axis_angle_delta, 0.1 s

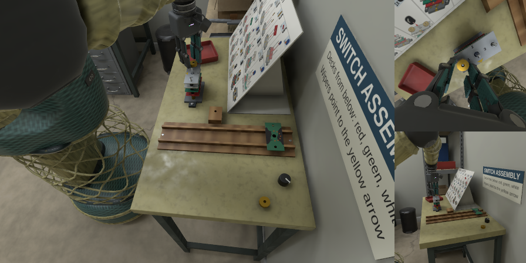R 541 54 108, -1 0 -100, -79 -61 1, 30. Camera 643 -550 521, -11 59 -80, 99 7 -8

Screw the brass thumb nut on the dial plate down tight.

position: -0.4 -0.6 0.0; rotation: 0.00 0.00 1.00 26.5
